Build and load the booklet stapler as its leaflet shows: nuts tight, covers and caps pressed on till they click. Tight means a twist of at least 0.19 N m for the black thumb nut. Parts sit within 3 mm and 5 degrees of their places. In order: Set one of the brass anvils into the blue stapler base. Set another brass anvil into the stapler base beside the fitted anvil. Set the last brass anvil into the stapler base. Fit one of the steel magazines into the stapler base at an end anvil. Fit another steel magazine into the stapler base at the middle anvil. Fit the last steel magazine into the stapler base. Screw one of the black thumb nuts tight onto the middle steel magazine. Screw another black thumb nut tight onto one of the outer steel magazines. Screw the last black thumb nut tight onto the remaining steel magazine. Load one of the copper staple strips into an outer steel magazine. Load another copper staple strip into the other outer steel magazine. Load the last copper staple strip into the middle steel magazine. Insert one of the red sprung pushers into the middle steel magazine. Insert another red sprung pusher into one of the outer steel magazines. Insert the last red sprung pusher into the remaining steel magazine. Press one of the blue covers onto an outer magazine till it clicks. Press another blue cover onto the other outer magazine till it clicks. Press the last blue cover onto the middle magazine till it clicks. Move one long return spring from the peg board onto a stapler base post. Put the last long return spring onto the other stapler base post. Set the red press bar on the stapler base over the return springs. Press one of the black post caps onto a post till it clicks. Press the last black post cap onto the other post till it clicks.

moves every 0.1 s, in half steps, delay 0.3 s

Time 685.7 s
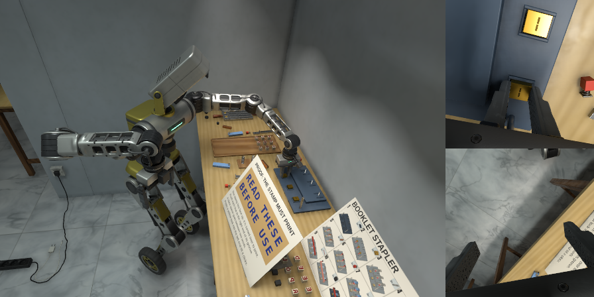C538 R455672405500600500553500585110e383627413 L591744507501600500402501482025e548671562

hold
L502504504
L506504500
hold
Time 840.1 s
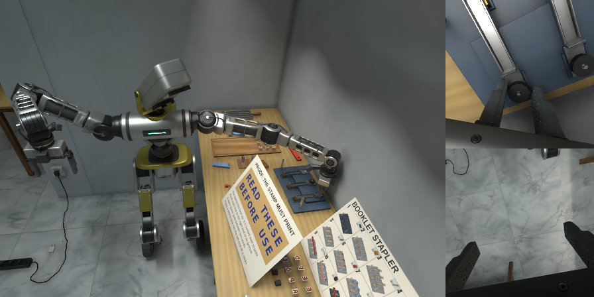C538 R361672428500600500599500515110e320627487 L626740473500600500546500589031e563679509

L500494500500402500500
L500504500500400500500
L500512500500406500500
L500516500500416500500
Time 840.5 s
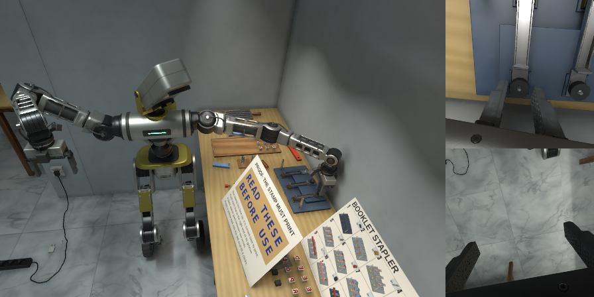C538 R361672428500600500599500515110e320627487 L626737473500600500489500599031e564678509

L500514500500442500493
L500506500500474500500
L501502501500494500493
hold
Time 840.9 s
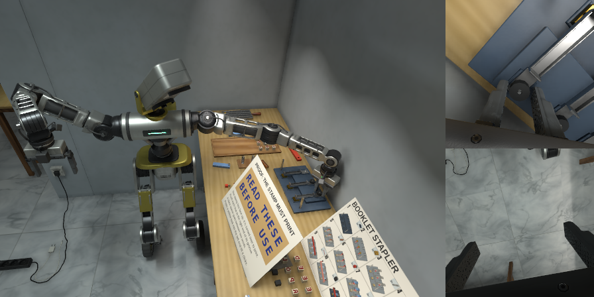C538 R361672428500600500599500515110e320627487 L626739473500600500430500571031e563679509

L500502500500518500500
L500502500500546500500e500490506
L500502500500572500500
L501502501500590500500
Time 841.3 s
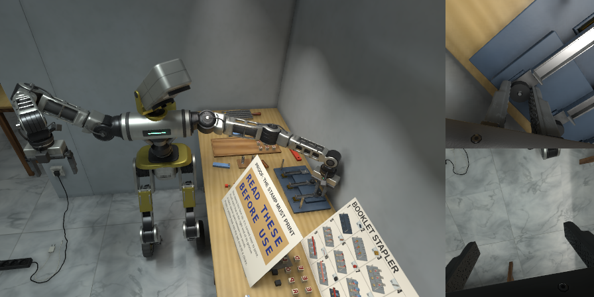C538 R361672428500600500599500515110e320627487 L626739473500600500427500568025e563680508

L501502501500600500500
L501502501500600500500
L500502500500594500500
L500502500500584500500
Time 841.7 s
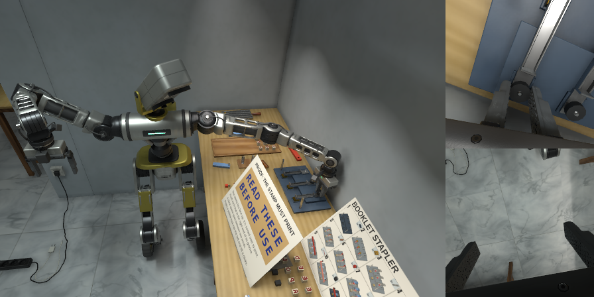C538 R361672428500600500599500515110e320627487 L626739473500600500476500597025e563679509

L501502501500558500510
L501502501500526500506
hold
hold
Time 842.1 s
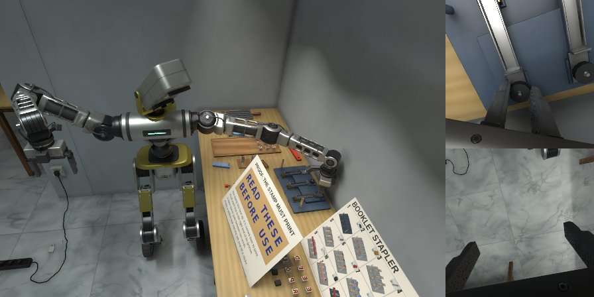C538 R361672428500600500599500515110e320627487 L626739473500600500541500591025e563679509

hold
L499500499500500500500
L499494499500484500500
L500488500500454500500
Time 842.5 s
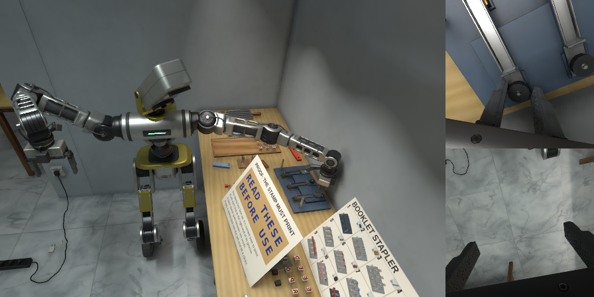C538 R361672428500600500599500515110e320627487 L626740473500600500547500588031e563679509

L500484500500428500500
L500486500500410500500
L500494500500402500500
L500504500500400500500
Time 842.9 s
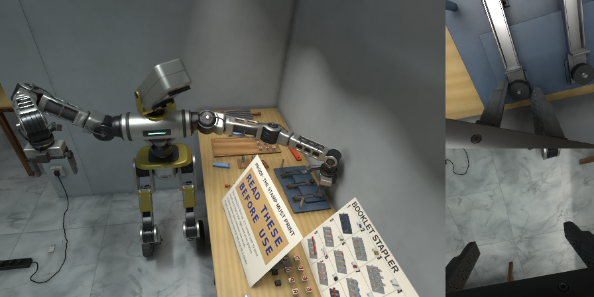C538 R361672428500600500599500515110e320627487 L626738473500600500525500597031e563679509

L500510500499406499500
L500516500499416499500
L500514500500440500493
L501508499500474500500
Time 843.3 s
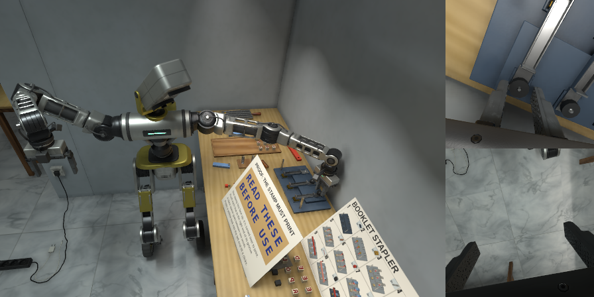C538 R361672428500600500599500515110e320627487 L626738473500600500454500589031e564678509

hold
L500500500500500500493
hold
hold
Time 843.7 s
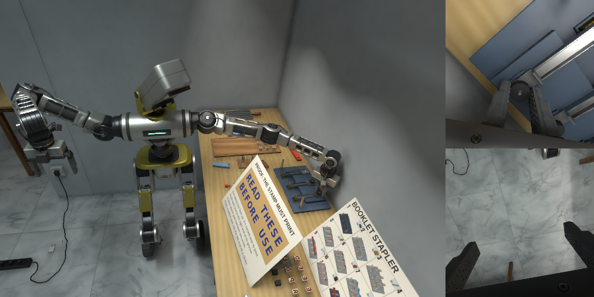C538 R361672428500600500599500515110e320627487 L626740473501600500426500567025e563679509

L500500500500518500500
L499500499500546500500
L499500499500572500500
L500500500500590500500
L500500500500598500500
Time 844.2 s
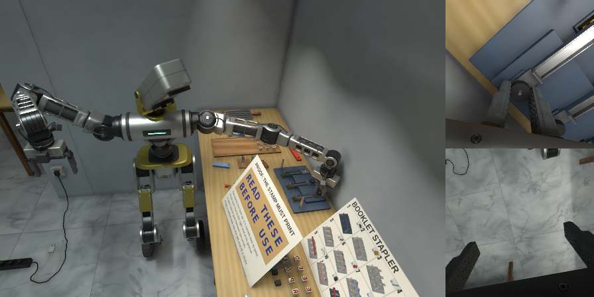C538 R361672428500600500599500515110e320627487 L626740473501600500429500571025e563679509

L500500500500600500500
L499500501500596500500e503494500
L499500501500584500500
L499500501501558501500
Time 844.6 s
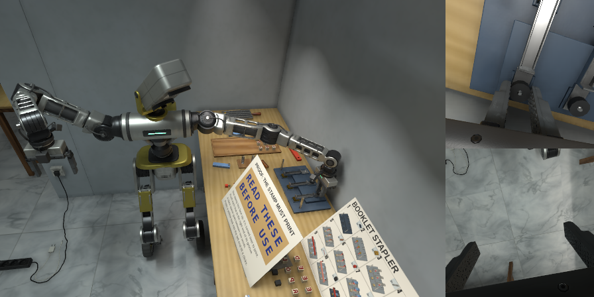C538 R361672428500600500599500515110e320627487 L626740473501600500485500599025e563680509

L499500501501526501500
hold
hold
L499500501501500499510
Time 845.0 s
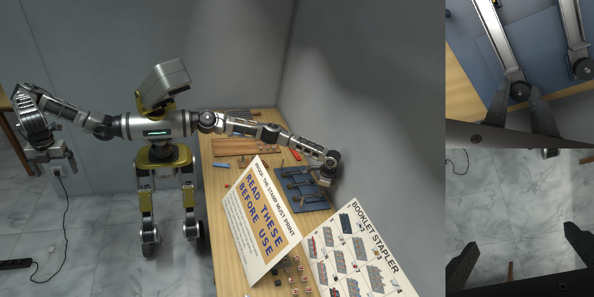C538 R361672428500600500599500515110e320627487 L626740473500600499545500590025e563679508

L499500501501500499506
hold
hold
L500498500500494500500
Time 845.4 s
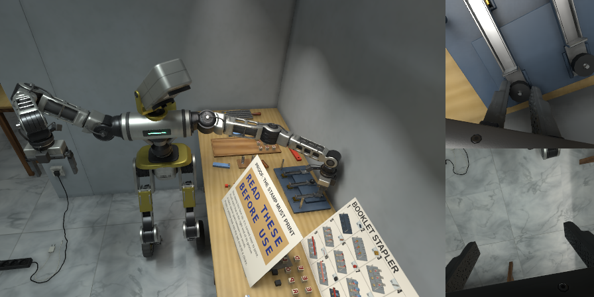C538 R361672428500600500599500515110e320627487 L626740473501600500547500588035e563679509

L500492500500468500500
L500486500500440500500
L500486500499418501500
L500490500499404501500
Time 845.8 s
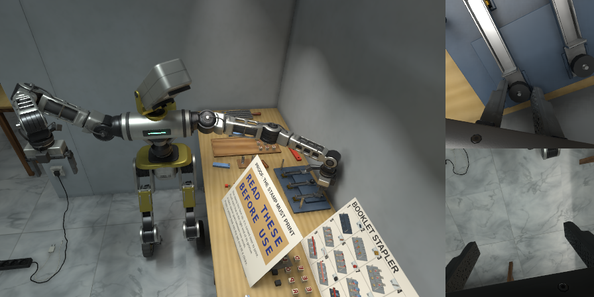C538 R361672428500600500599500515110e320627487 L626740473501600500546500589031e563679509

L500498500500400500500
L500506500500402500500
L500514500500412500500
L500518500500426500493
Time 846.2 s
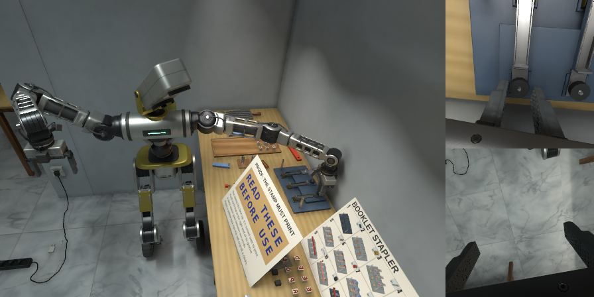C538 R361672428500600500599500515110e320627487 L626737473500600500489500599031e564678509

L500510500500458500500
L500502500500486500500
L500502500500498500493
hold
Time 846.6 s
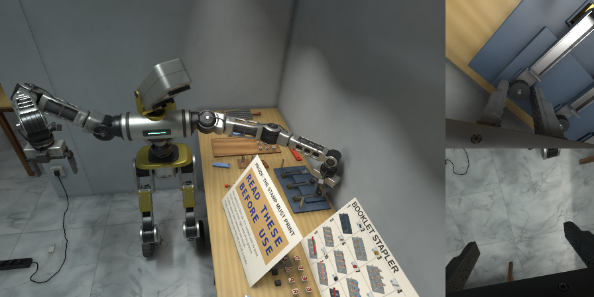C538 R361672428500600500599500515110e320627487 L626739473500600500430500571028e563679508

hold
L501502501500506500500
L501502501500532500500
L500502500500560500500
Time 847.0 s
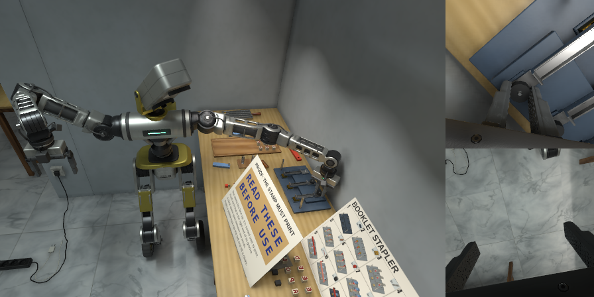C538 R361672428500600500599500515110e320627487 L626740473500600500426500567023e563680508

L500502500500582500500
L500502500500596500500e500494503
L501502501500600500500
L501502501500598500500
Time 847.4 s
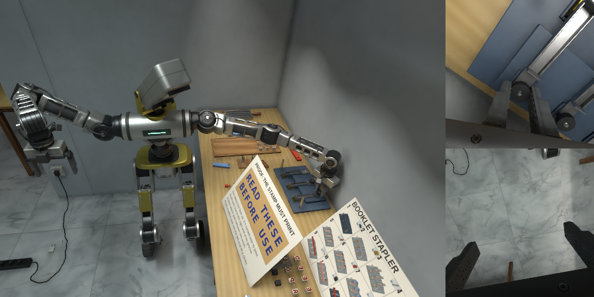C538 R361672428500600500599500515110e320627487 L626740473500600500450500587023e563680508

L500502500500590500500
L500502500500574500510
L500502500500542500508
L500502500500514500500
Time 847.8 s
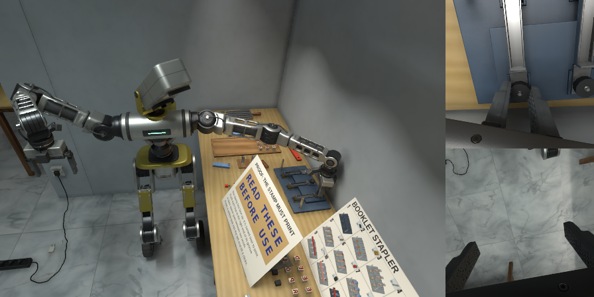C538 R361672428500600500599500515110e320627487 L626740473500600500522500598023e563679508

L500500500
L500498500500494500500
L500490500500468500500
L500484500500440500500
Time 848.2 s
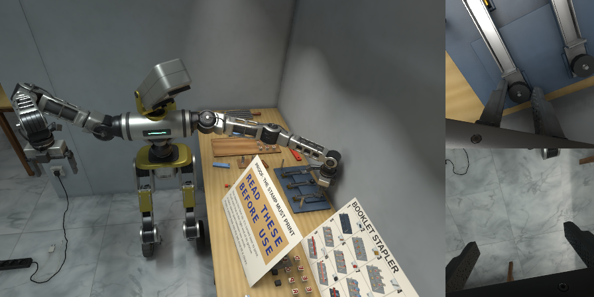C538 R361672428500600500599500515110e320627487 L626740473500600500547500588031e563679508

L500486500500418500500
L500490500500406500500
L500498500500400500500
L500506500500400500500
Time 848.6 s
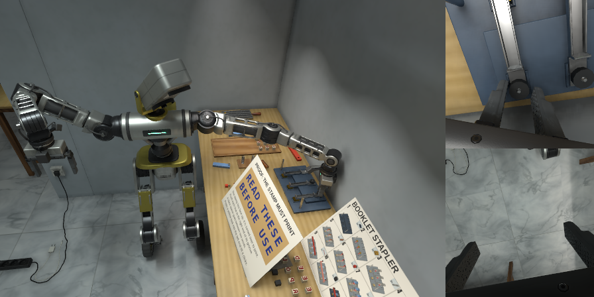C538 R361672428500600500599500515110e320627487 L626738473500600500517500599031e563679509

L500514500500410500500
L500518500500428500493
L500512500499458499500
L500504500500486500493
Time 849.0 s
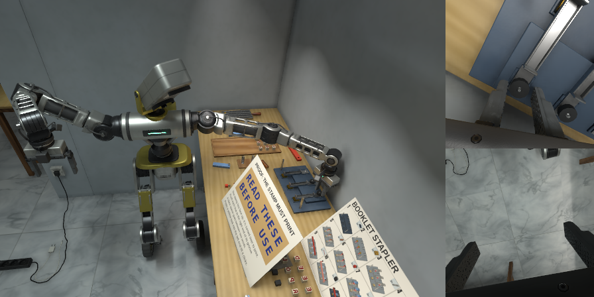C538 R361672428500600500599500515110e320627487 L626738473500600500446500584031e563679509

L500504500
L500504500500506500500
L500504500500532500500
L500504500501562499500e501496501
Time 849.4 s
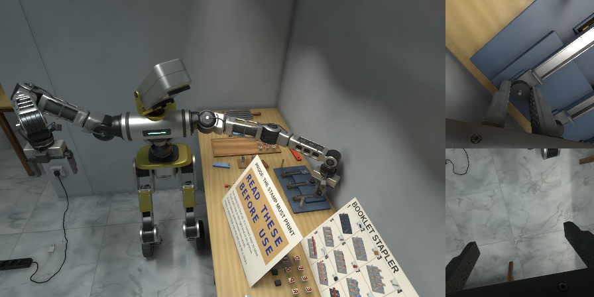C538 R361672428500600500599500515110e320627487 L626739473500600500425500567025e563680509

L500504500501584499500
L500504500500598500500
L500504500501602501500
L500504500501600501500
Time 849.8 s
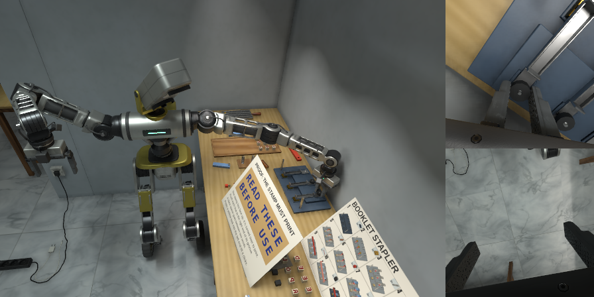C538 R361672428500600500599500515110e320627487 L626739473501600500450501586025e563679509

L500504500500592500500
L500504500501576499510
L500504500501544499506
L501500501500510500500
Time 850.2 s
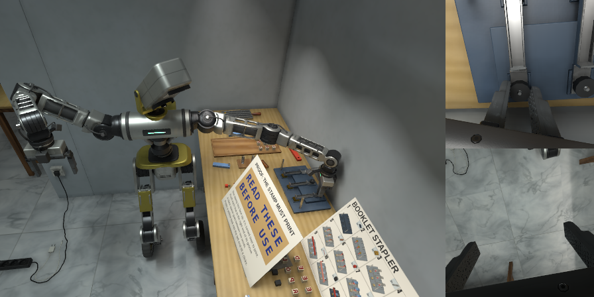C538 R361672428500600500599500515110e320627487 L626739473500600500521500598025e563679508

L499490501500472500500
L499486499500440500500
L500486500499418501500
L500490500499406501500
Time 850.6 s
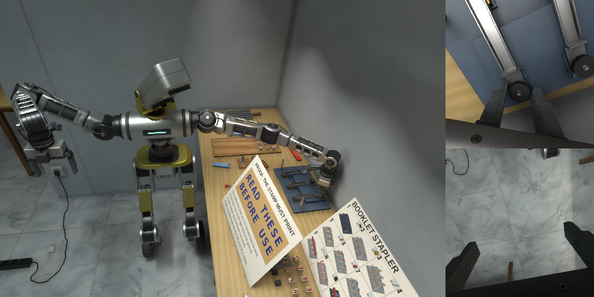C538 R361672428500600500599500515110e320627487 L626739473501600500542500591031e563679509

L500498500500400500500e501494501
L500506500500402500500
L501512501500412500500
L500516500500426500493
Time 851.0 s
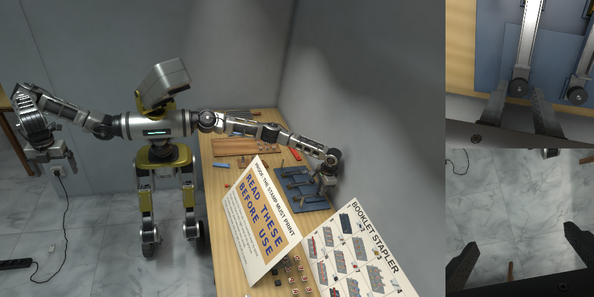C538 R361672428500600500599500515110e320627487 L626737473500600500480500598031e563679509

L500512500500456500500
L500506500500486500493
hold
L500504500500506500493
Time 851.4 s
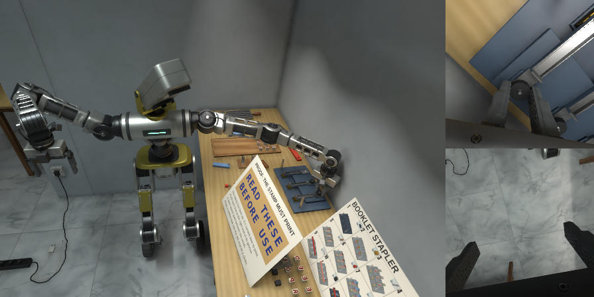C538 R361672428500600500599500515110e320627487 L626739473500600500427500569024e563679509

L500504500500532500504
L500504500500562500500
L500504500500584500500
L500504500500598500500
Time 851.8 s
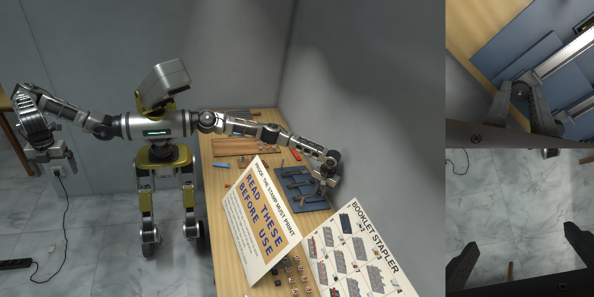C538 R361672428500600500599500515110e320627487 L626739473500600500428500570023e563679509

L500504500500602500500
L500504500500602500500
L500504500500592500500
L500504500501576499500
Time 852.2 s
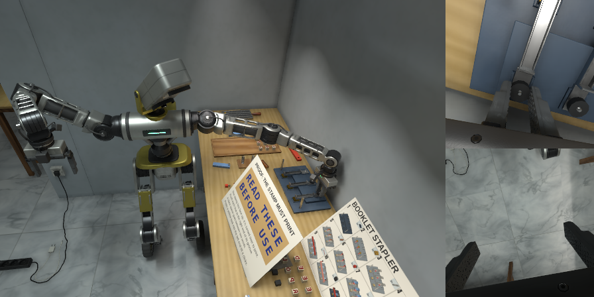C538 R361672428500600500599500515110e320627487 L626739473500600500484500599023e563679509

L500504500501546499500
hold
hold
hold
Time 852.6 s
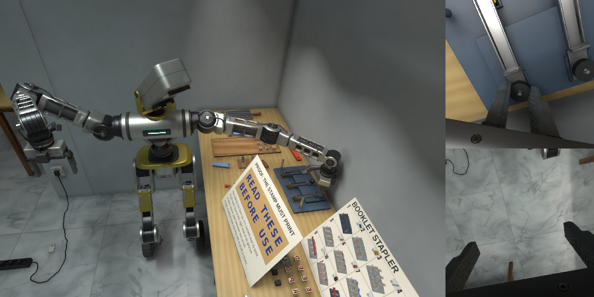C538 R361672428500600500599500515110e320627487 L626739473501600500544500590023e563679509

L501504501501502501510
L501504501501502501508
L500502500
hold
